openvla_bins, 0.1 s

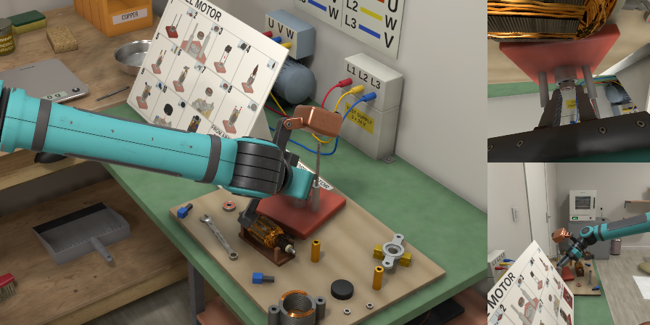R 99 38 1317, 39 13 91, -87 -28 41, 23. Camera 853, 0 -83 -56

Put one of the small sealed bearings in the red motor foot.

128 129 128 128 128 128 0
